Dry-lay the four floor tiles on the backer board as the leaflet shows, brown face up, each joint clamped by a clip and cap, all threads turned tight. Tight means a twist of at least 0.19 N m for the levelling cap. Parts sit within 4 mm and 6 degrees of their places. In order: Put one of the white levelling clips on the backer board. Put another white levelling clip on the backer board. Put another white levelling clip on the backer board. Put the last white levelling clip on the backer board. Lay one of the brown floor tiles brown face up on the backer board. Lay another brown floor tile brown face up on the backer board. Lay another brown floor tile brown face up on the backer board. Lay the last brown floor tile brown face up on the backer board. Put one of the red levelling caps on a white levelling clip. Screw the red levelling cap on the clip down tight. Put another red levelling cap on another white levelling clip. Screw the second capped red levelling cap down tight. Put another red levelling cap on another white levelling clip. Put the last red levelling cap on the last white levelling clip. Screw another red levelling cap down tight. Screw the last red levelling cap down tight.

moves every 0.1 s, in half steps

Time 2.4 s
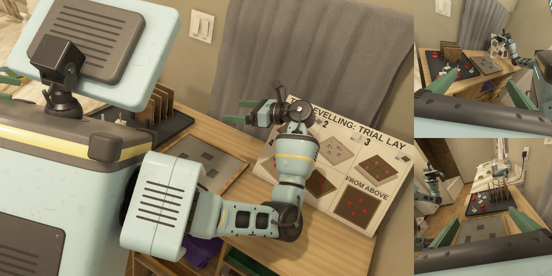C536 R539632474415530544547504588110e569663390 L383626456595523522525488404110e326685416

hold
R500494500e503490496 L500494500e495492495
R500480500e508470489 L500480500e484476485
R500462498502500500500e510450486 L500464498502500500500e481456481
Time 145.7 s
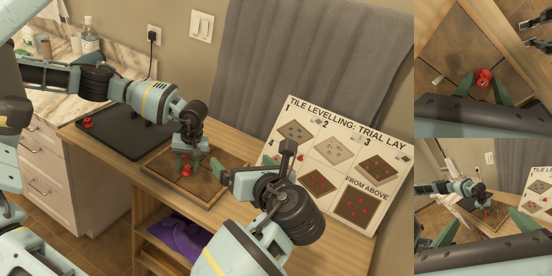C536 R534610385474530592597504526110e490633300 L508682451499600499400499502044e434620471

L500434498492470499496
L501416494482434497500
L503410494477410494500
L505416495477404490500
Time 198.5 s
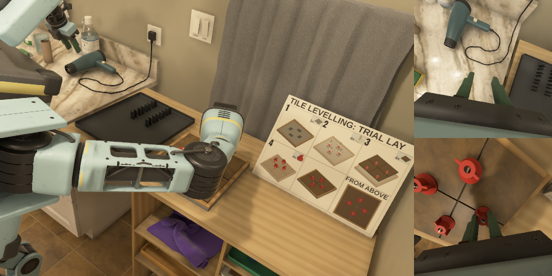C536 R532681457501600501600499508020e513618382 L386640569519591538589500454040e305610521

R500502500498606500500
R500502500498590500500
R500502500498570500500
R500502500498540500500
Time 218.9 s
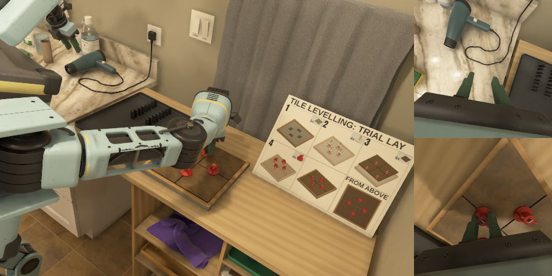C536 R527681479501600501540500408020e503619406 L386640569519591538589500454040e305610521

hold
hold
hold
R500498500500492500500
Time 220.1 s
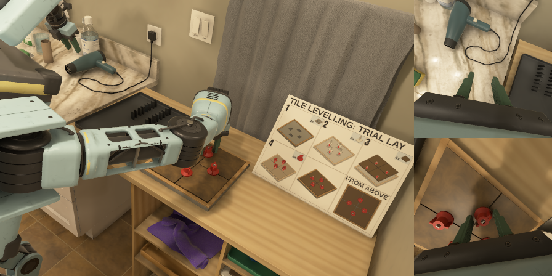C536 R527681479501600501592499539044e503618406 L386640569519591538589500454040e305610521

R500500498500386500500
R500500500500386502500
R500500502500386502500
R502500500500386500500
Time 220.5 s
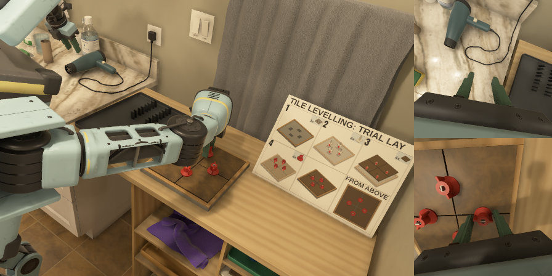C536 R527681479500600501540499592044e503617406 L386640569519591538589500454040e305610521

R502500500500384500500
R500500500500384500500
R500500500500386500500
R500500500500386500500
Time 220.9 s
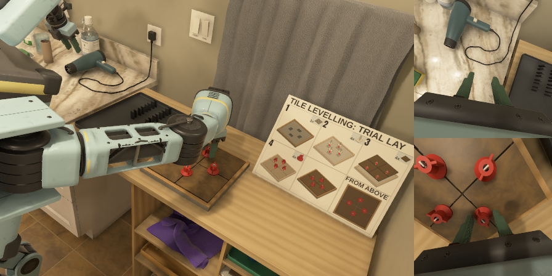C536 R528681479501600500446500584044e503617406 L386640569519591538589500454040e305610521

R500500500500384500500
R500500500500392500460
R502500500500434500460
R502500500500478500460
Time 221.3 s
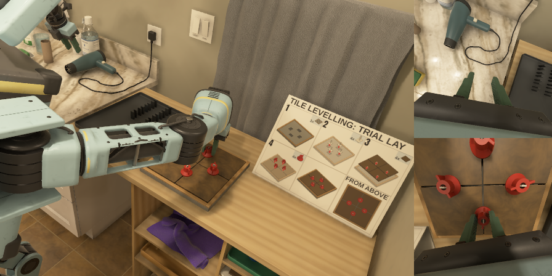C536 R528681479501600500407501538027e503616406 L386640569519591538589500454040e305610521

R500500500500496500473
hold
hold
R500500500
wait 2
R500500500498550500500
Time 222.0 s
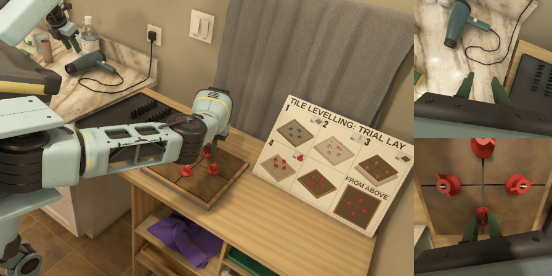C536 R528681479501600500407501536020e503616406 L386640569519591538589500454040e305610521

R500502498498598500500
R500502498500614500500
R500502498500614500500
R500502500500616500500
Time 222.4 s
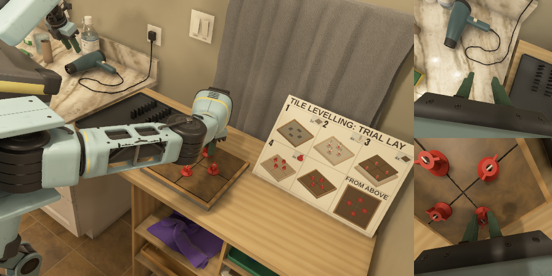C536 R528681479501600500460500592020e503617406 L386640569519591538589500454040e305610521

R500502500500618500500
R498500500500616498500
R498500500500614498500
R500502500500616500500
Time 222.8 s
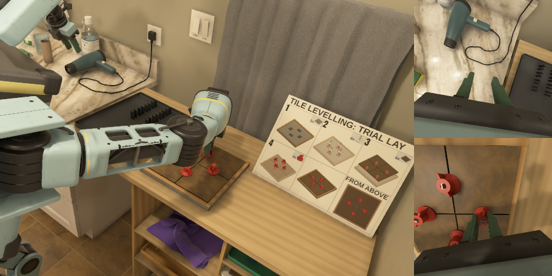C536 R527681479501600500535499594020e503617406 L386640569519591538589500454040e305610521

R500502500500616500500
R500500500500616500500
R500500500500616500500
R500500500500616500500
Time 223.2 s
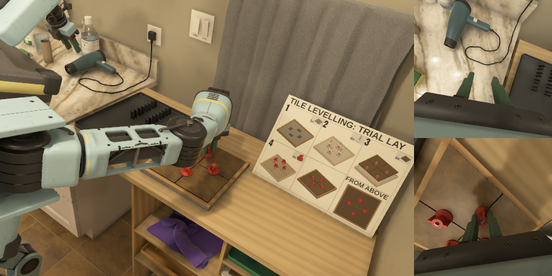C536 R527681479501600500597499523020e503618406 L386640569519591538589500454040e305610521

R500500502500616498500
R500500502500616498500
R500500502500616500500
R500500502500616500500
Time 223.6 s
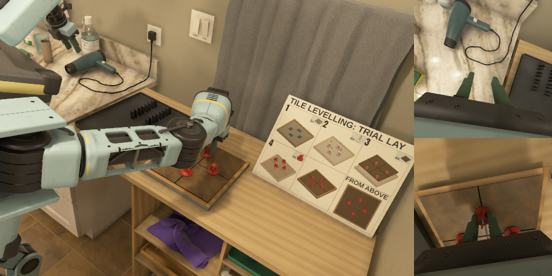C536 R527681479501600500580500439020e502619406 L386640569519591538589500454040e305610521

R502500502500614498500
R502500500500614498500
R502500500500616498500
R502500500500616500500
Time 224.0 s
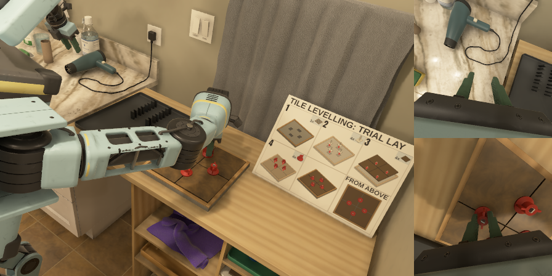C536 R527682479501600500505500400020e502620406 L386640569519591538589500454040e305610521

R502500500500612500500
R502500500498596500500
R502500500498572500500
R502500500498540500500
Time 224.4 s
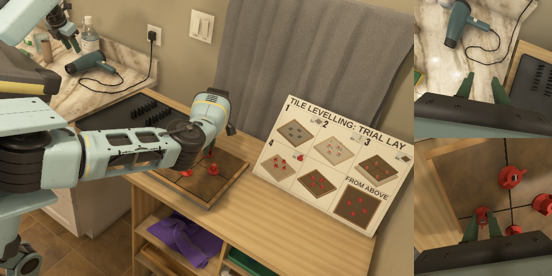C536 R527682479501600500440501420020e502621406 L386640569520591538589500454040e305610521

hold
hold
R502500500500504500524
hold
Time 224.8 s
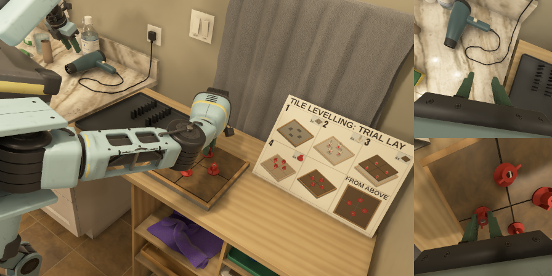C536 R527682479501600500436501423021e502621406 L386640569519591538589500454040e305610521

hold
R500500500498500500500
R500496500
R500474500500498500500
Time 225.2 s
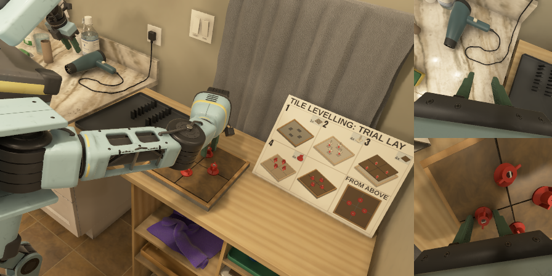C536 R528681479501600500435501424044e502621406 L386640569519591538589500454040e305610521

R503448494498492498516
R513418472495476493500e528454468
R521402445492458489500
R533400422490444484500
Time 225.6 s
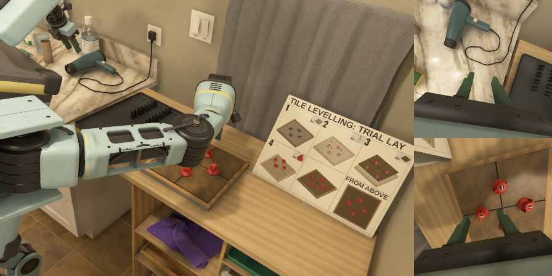C536 R529668475505600498445501417060e507612400 L386640569520591538589500454040e305610521

R540410407491436480500
R543422402493432479500
R543428398496430477500
R543436396498430477500
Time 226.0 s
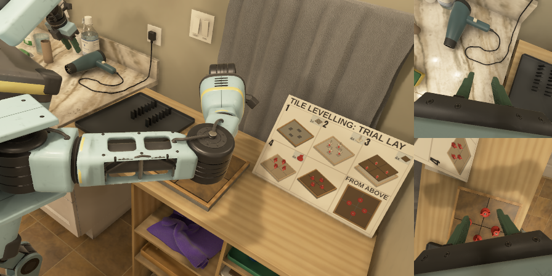C536 R539647453524597501497501400060e516604376 L386640569520591538589500454040e305610521

R546442394502430478500
R546452394504436478500
R542464395505444483500
R532490418504460488500
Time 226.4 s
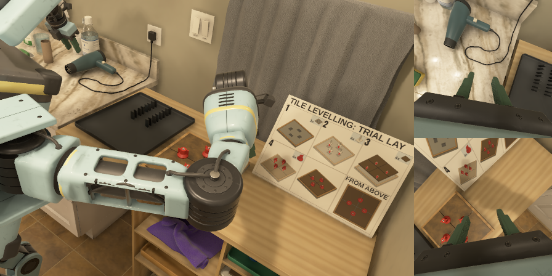C536 R549637429536592518544500410060e516601345 L386640569520591538589500454040e305610521

R521514449503474492500
R510514477
R503504494
R500500500500500500500
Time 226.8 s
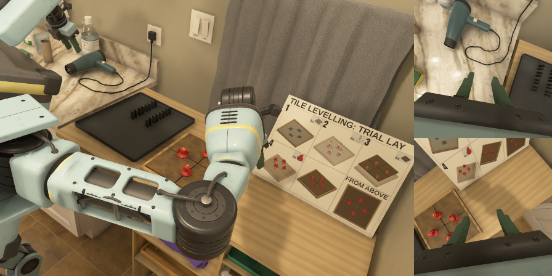C536 R552638422537590523555500416060e513602335 L386640569519591538589500454040e305610521

hold
hold
hold
hold
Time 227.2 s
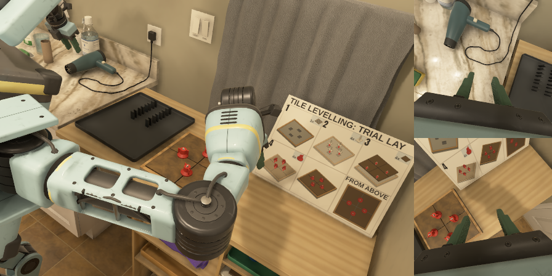C536 R552638422537590524555500416060e513602335 L386640569519591538589500454040e305610521

hold
hold
hold
hold
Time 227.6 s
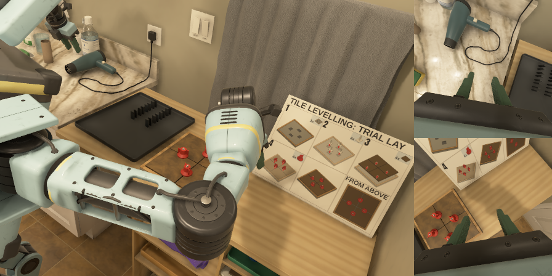C536 R552638422537590523555500416060e513602335 L386640569519591538589500454040e305610521

done
